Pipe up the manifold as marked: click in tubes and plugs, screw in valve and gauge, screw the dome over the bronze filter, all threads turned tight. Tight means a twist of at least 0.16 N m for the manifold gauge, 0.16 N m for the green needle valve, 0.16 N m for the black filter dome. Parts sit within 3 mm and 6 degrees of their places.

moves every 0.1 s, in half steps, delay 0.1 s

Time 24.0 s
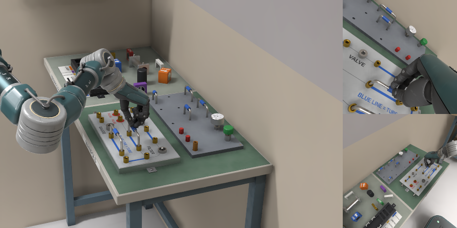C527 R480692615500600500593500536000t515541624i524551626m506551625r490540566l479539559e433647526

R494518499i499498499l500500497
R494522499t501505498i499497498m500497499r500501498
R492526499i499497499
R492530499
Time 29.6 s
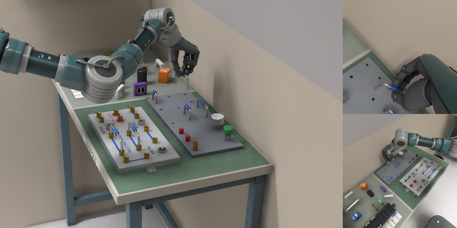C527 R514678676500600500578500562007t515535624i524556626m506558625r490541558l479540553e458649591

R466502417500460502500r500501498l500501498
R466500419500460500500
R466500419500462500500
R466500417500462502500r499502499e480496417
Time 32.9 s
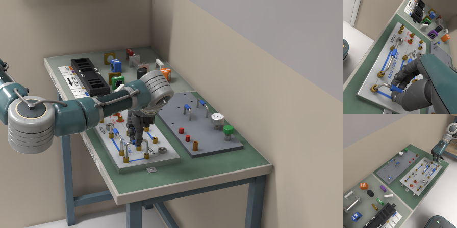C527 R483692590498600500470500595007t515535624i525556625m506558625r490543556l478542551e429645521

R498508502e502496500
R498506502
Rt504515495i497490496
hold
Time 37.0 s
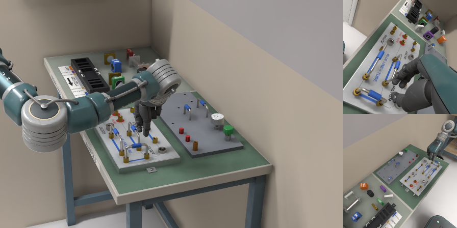C527 R489688600500600500470500595017t515531625i524562626m506564625r490541565l479539559e435647527

R531498556498538498500
R531498556498538498500
R531500556500538498500
R531500556502538498500
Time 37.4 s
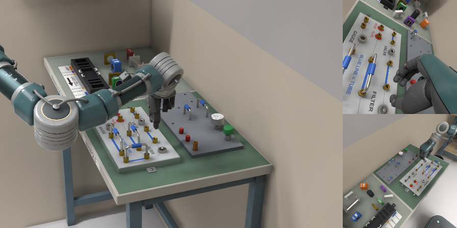C527 R496688611500600499496501600023t515528624i524566625m506566626r490541566l479539560e439650534

R531498556500538498500
R531498556500538500500
R531500556500538500500
R531500556500538498500e522502537
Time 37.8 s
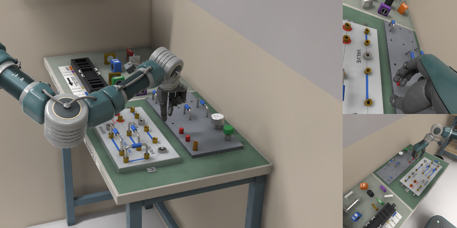C527 R503688623499600500523501597023t515528624i524566625m506566626r490541566l479539560e444652541

R531498556500540498500
R531496556500540498500
R531498556500538498500
R531500556500538498500
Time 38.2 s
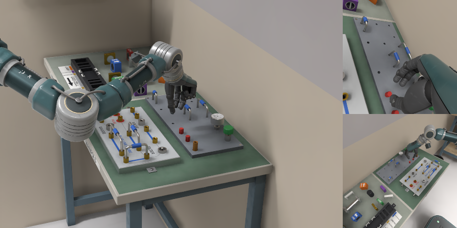C527 R510688635500600500550500587023t515528624i524566625m506566626r490541566l479539560e448653549

R531500556500538498500
R531500556500538500500
R531498556500538500500
R531498556498538498500
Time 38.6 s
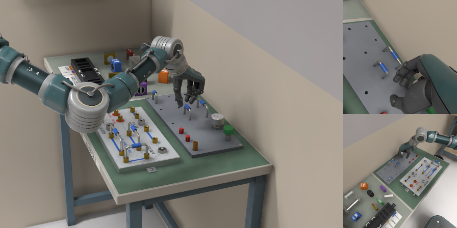C527 R518688646499600500571501570023t515528624i524566625m506566626r490541566l479539560e453654561

R531498556498538498500
R531500556500538498500
R533500557500536498500
R533504559500532498500
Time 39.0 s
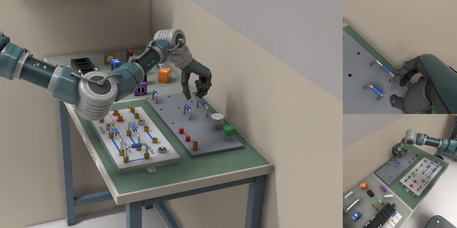C527 R525688658500600500588500548023t515528624i524566625m506566626r490541566l479539560e456654577

R531512556500522498500
R526526550500510500500
R518526533
R506514515
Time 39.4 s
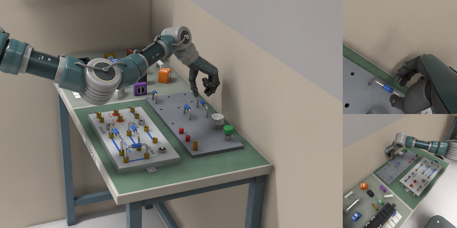C527 R532692669499600500593501536023t515528624i524566625m506566626r490541566l479539560e457651594

hold
R496498500500500498500
hold
hold
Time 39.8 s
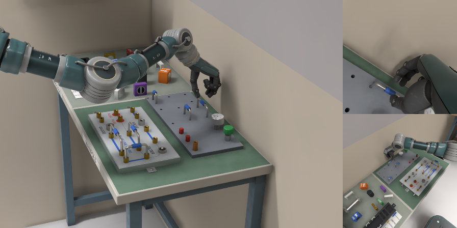C527 R533693670500600500593500536023t515528624i524566625m506566626r490541566l479539560e457651596

R496516500t500502499m500499499
R496532500t501507499i499498500m500496499r500500499l500500499
R496536500t500504500i500496500m500495500r500499500l501500500
R496524501l501500500
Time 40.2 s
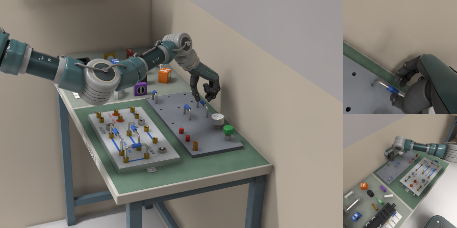C527 R533698670500600500593500536017t515532624i523564625m506563625r490541566l479539559e456653596

R496512501t499502500i500496500m500496500l500500501
Rt500503500i500496500m500495500
Ri500496500m500495500
R498498500t500498500i500496500m500501500
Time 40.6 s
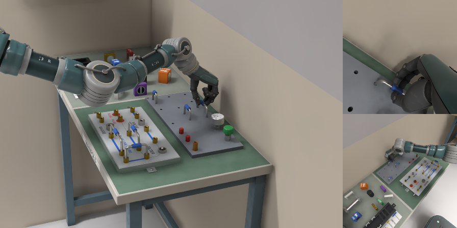C527 R532700670500600500593500536010t515534624i524559625m506558625r490540566l479539560e455654597

Ri500496500m500501500
Rt500499500i500495500
R496494500t501507499i499499499m500496499r500501499l500500499
R496472500t501514496i499498498m499493497r500500497l500500497e506484497
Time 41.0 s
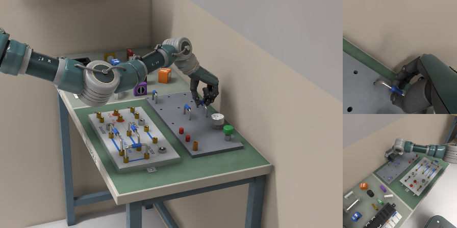C527 R532700670500600500593500536011t515531624i524555626m506559626r490540566l479539560e455654597

R493446495t502518494i498495497m499492496l501500497
R478426481t501515495i499493497r500500497l501501497
R461426461i499492497m500493497r500500497l501501497
R445446441t501513496r500500497
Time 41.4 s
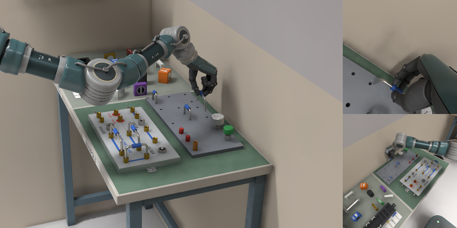C527 R530689667500600500593500536007t515535624i524557625m506557625r490540562l479540556e457651593

R434470429r500500497l500500498
R429490423e486514402
R427496422i498493498r500501497l500500498
R427500422
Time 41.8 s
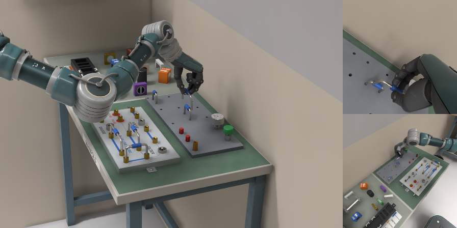C527 R517683652501600500593499536007t515535624i524557625m506557625r490540559l479540554e456654574

R425500422
R427500422r499501499l500501499
R427504422
R431512427
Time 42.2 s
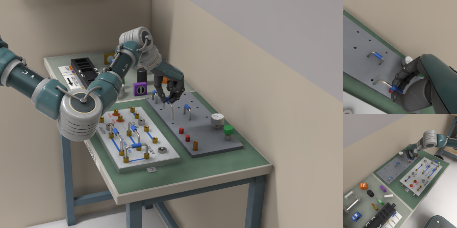C527 R502683636501600500593499536007t515535624i523557625m506556625r490541557l478541552e449655554

R438520436r500501499l500501499e458488420
R459528459
R478532479
R493522495
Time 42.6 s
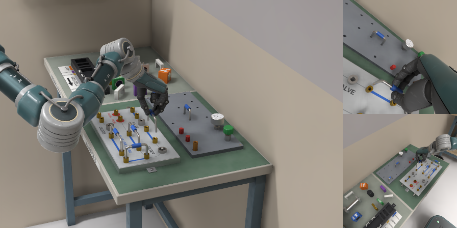C527 R492688624500600500593500536007t515534624i523557625m506556625r490542556l478542551e441654538

R496508500
hold
hold
R500500502498498504500
R501504504493494507500
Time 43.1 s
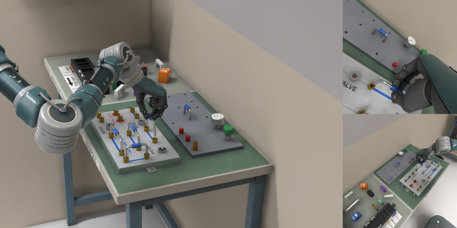C527 R491690624500600500593500536007t515534624i523557625m506556625r490542556l478542551e440654537

R501506506493494507500
R500506504496496503500
R496508501
R496508500t500514495r500501500
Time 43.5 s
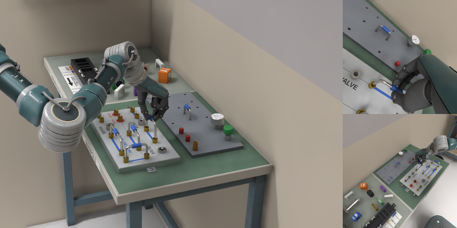C527 R492691624496600496592506539007t515534624i523557625m506556625r490542556l478542551e442655539

R496508500
R498508502
R498508502
R498508502
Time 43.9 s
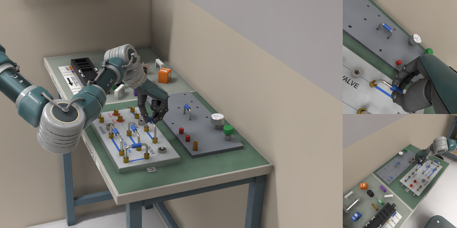C527 R492693624496600496592506539007t515535624i523557625m506556625r490543556l478542551e441655539

R498506502
hold
hold
hold
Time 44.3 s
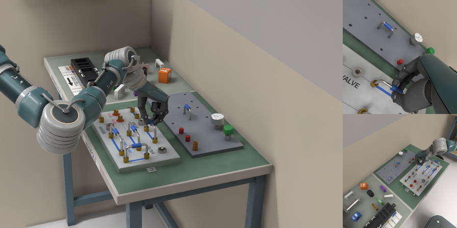C527 R492695624496600496592506539007t515535624i523557625m506556625r490543556l478542551e441656539

Rt500507498i500496499m500497499
Rt501500500i500499500m500499500
R498496500t500499500i500501500m500501500
R498494500t500499500i499502500m500502500
R496490500500502498500t500499500i500503500m500503500
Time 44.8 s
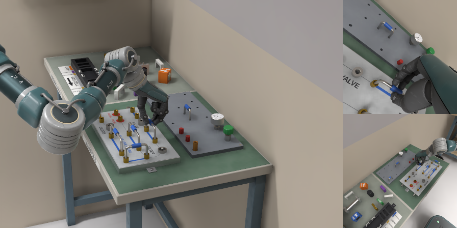C527 R492694624496600496592506539010t515532624i524558626m507558625r490543556l478542551e441656539

R496490501502504496500t500498500i500503500m500503500
R496490500505504495500t500505500i501495500m500495500r500497510l501497509
R494490499505504495500t500505500m500495500
R494492497504504497500i500494500m500495500
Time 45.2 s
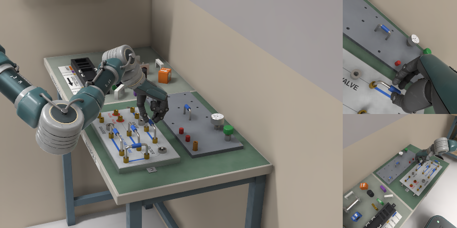C527 R492692624498600498593502537009t515534624i524558626m507557625r490540562l479539556e440655538

R496494500502502498500t500504500i499494500m500495500
Rt500504500
Rt500504500i500497499m500500499
R498502502t500504500
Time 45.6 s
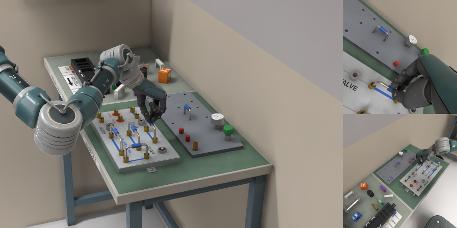C527 R491691624499600500593501536000t515539624i523551626m507552626r490540566l479539560e440655537

R498508502t500507498i499496498m499495498l500500499
R498510502t500504498i500499499m499495499r500500497l500500498
R496514500i500498500l501500497
R494518499t502506498i500497499m500496499l500501498
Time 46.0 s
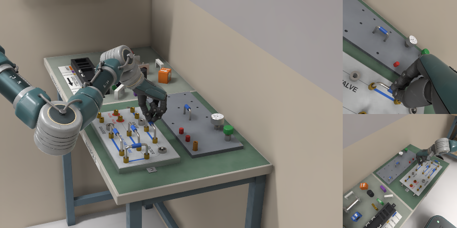C527 R492692624500600500593500536000t514540624i523547625m506551624r490540564l479539558e440656538

R492522497r500501499
R492526497
R492530499
R492534499
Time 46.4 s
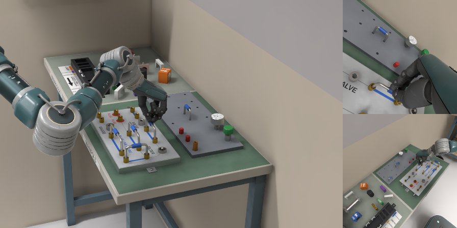C527 R492693624501600501593499536000t514540624i524547625m506550623r490541563l478540557e439656537

R490538499
R500500502500500500500
hold
hold
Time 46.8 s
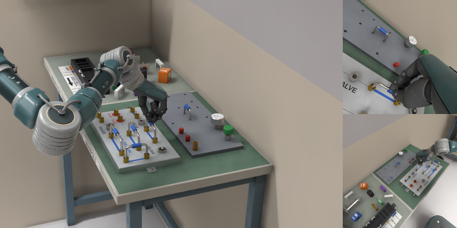C527 R492692624501600501593499536000t515540624i524547625m506549624r490541563l478540557e439656538

Rt501507498
hold
hold
R508486515i499498499
R522472535t501501499i500503500m500503500r500500501l501500501
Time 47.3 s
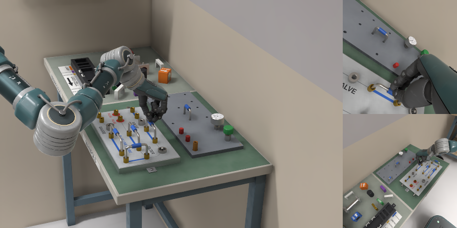C527 R493692624501600501593499536000t514540624i524547625m506549624r490541563l478540557e439656538

R543472562t501493500i501511501m500511501r500500502l500500501
R556484582t500488501i500516501m500515501l500500502
R563494591498500502500t500489501i500514501m500512501r500500502
R565498593i499508500
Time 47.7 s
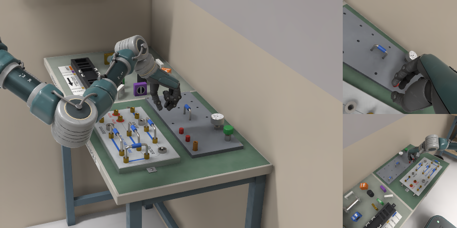C527 R503688638501600501593499536014t515532624i524560626m506562625r490541565l478540559e447658551

R565502593l500499501e535490603
R561506588m500501500
R550518569
R534530549
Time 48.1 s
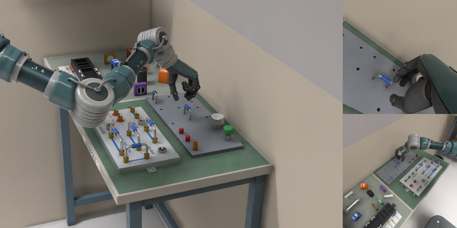C527 R516689657499600500593501536022t515528625i524565626m506566626r490541566l478539560e454657573

R517522524
R503508506
hold
hold
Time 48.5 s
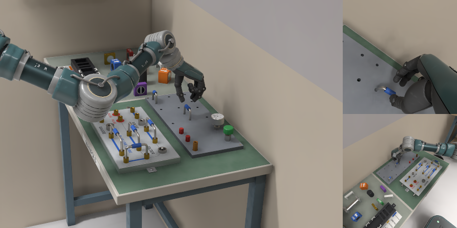C527 R520693661500600500593500536023t515528625i524565626m506566626r490541566l478539560e455657581

R498518502t500502500i500499500m500499500
R498534502t500504500i500497500m500497500
R496536500t500506500i500494500m500495500
R496524500500500500500t500505500i500494500m500494500
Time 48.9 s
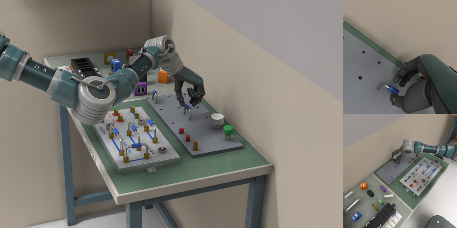C527 R520697661500600500593500536018t515531625i524563626m506564626r490541566l478539560e454659580

Rt500505500i500494500m500494500
Rt500505500i500494500m500494500
Rt500501499i500498499m500499499
R498500502t501508497i499497498m500497498r500500499l501500499
